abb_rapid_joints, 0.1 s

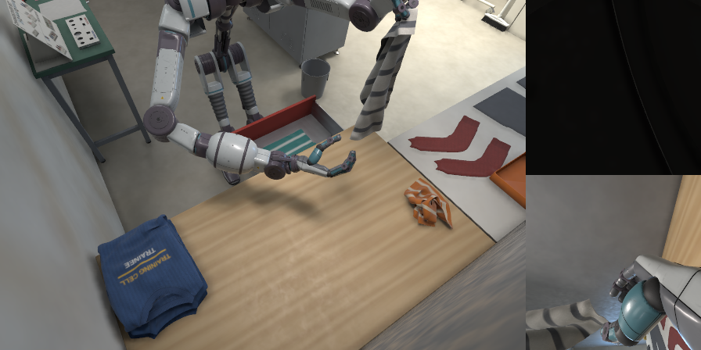R joints 81 37 -79 85 59 28 135, 842 16 1123, 2 81 59, 95 17 -27, 50, tips 21 23 153, 30 93 154, 6 93 154. L joints 115 16 -19 62 87 -103 -77, 823 97 1556, 57 -35 -74, 41 90 -11, 0, tips 20 -48 154, 32 -61 154, 6 -61 155. Torso joints 490. Base. Camera 1301 -560 1971, -49 28 -83, 50 87 0
T_ROB_R: MoveAbsJ [81.2,36.9,-79.2,85.2,58.6,28.2,134.8], vmax, fine, tool0;
T_ROB_R: g_MoveTo 49.7;
T_ROB_R: Set_thumb [21.2,22.9,153.2];
T_ROB_R: Set_index [29.9,93.0,154.2];
T_ROB_R: Set_middle [5.8,93.1,154.3];
T_ROB_L: MoveAbsJ [114.9,15.7,-19.4,62.1,86.6,-103.0,-77.0], vmax, fine, tool0;
T_ROB_L: g_MoveTo 0.0;
T_ROB_L: Set_thumb [19.8,-47.5,153.8];
T_ROB_L: Set_index [31.8,-60.7,154.4];
T_ROB_L: Set_middle [6.0,-60.9,154.8];
Set_torso [489.9];
Set_base [0.0,0.0,0.0];

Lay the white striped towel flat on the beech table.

T_ROB_R: MoveAbsJ [80.9,35.7,-77.6,85.9,59.7,26.1,132.9], vmax, fine, tool0;
T_ROB_R: g_MoveTo 49.4;
T_ROB_R: Set_thumb [21.3,23.1,153.2];
T_ROB_L: Set_thumb [24.5,-78.2,140.3];
T_ROB_L: Set_index [28.1,-41.5,145.5];
T_ROB_L: Set_middle [6.4,-51.3,149.0];
Set_base [0.1,0.0,0.0];
